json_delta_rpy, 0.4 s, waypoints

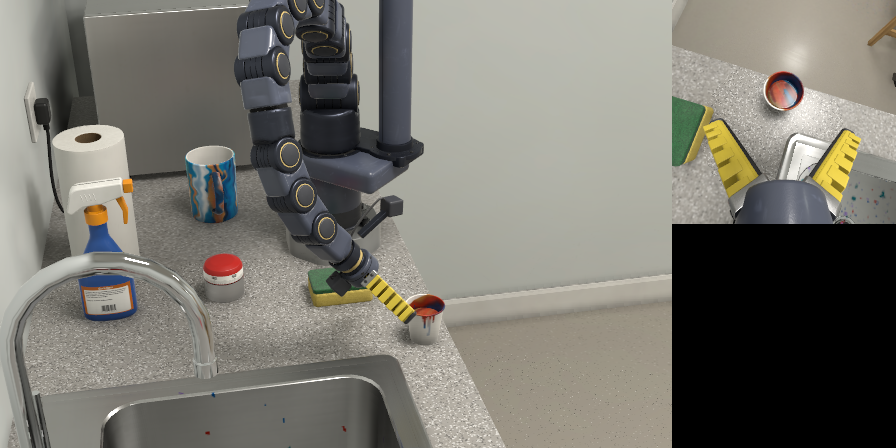R 211 251 89, -54 36 -76, 54 84 1, 88. Camera 1186 857 816, -72 -51 -47, -57 82 -2

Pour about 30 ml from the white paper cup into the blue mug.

{"arm": {"position": {"x": -4.6, "y": 2.7, "z": -2.7}, "rotation": {"roll": 0.0, "pitch": 0.0, "yaw": -0.1}}}
